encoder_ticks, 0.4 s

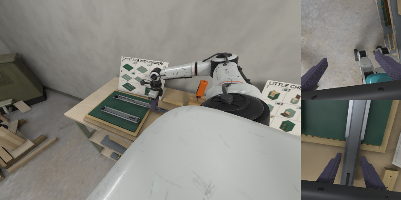R joints 62 89 -81 98 -94 71 0, 359 -524 840, 0 0 -100, 17 -99 0, 52. L joints 120 58 -84 119 -59 109 -112, 330 239 1146, 0 0 -100, 0 -100 0, 128. Torso joints 382. Base. Head -58 41. Camera 115 -71 1359, 40 -64 -66, -85 -53 0
2750,3056,1130,3160,983,2859,2049,52,3412,2705,1097,3404,1373,3284,770,128,382,0,0,2048,1389,2517

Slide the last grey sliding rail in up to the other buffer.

2755,3223,1064,3289,1002,2795,2012,52,3413,2705,1097,3403,1374,3285,769,128,381,0,0,2048,1390,2517
